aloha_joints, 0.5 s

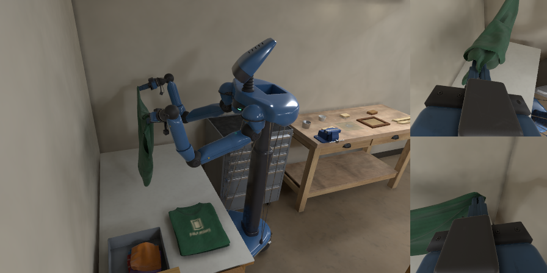R joints 34 59 104 28 -93 -13, 678 -492 576, 95 -8 -32, -6 -100 8, 2. L joints 5 65 100 56 -113 -32, 651 91 576, 46 -73 -51, -89 -38 -26, 7. Torso joints 671. Base. Camera 703 1449 1206, -23 -85 -48, -97 25 3
[0.086, 1.136, 1.747, 0.981, -1.965, -0.560, 0.07, 0.600, 1.023, 1.819, 0.490, -1.623, -0.227, 0.02, 0.671, 0.000, 0.000, 0.000]

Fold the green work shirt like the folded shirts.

[0.087, 1.135, 1.751, 0.984, -1.966, -0.558, 0.04, 0.600, 1.023, 1.824, 0.489, -1.624, -0.225, 0.03, 0.671, -0.122, 0.003, 0.000]
